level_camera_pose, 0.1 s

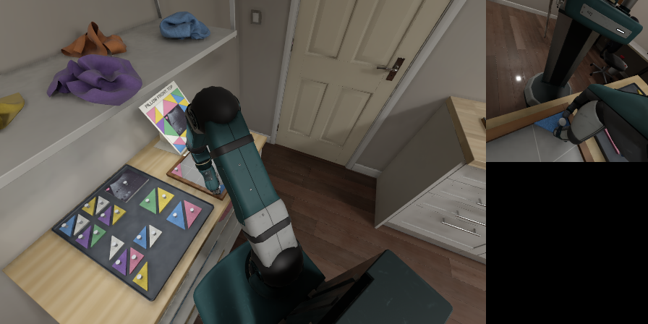R -110 729 472, 15 95 27, 17 25 -95, 12, tips 16 28 125, 15 65 125, 6 44 72. Base. Camera 769, 0 76 65, 100 0 0
R472682368515595527517525405012t500500500i500500500m500500500 B500500500

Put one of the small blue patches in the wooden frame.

R472676368515595528517525405014t500500499i499503500m500500501
